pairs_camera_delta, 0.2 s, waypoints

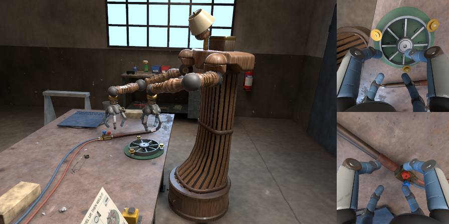R -439 107 1912, -2 95 31, -97 5 -24, 86, tips 0 -54 179, 50 0 179, 0 51 179, -51 0 179. L -128 109 1736, -5 95 32, -49 26 -83, 86, tips 0 55 179, 51 0 179, 0 -51 179, -51 0 179. Base. Camera 1571, 3 -95 -31

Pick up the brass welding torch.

R: position x=+6 y=-2 z=+3 rotation rx=-0.3 ry=+11.9 rz=+3.8 grip=-4 thumb thumb_x=+0 thumb_y=+2 thumb_z=+0 index index_x=-1 index_y=+0 index_z=+0 middle middle_x=+0 middle_y=-1 middle_z=+0 ring ring_x=+1 ring_y=+0 ring_z=+0 | L: position x=-14 y=+1 z=+39 rotation rx=-0.7 ry=+12.0 rz=+3.5 grip=-9 thumb thumb_x=+0 thumb_y=-3 thumb_z=+0 index index_x=-1 index_y=+0 index_z=+0 middle middle_x=+0 middle_y=+1 middle_z=+0 ring ring_x=+1 ring_y=+0 ring_z=+0 | base forward=+0 left=+0 turn_left=+0.0
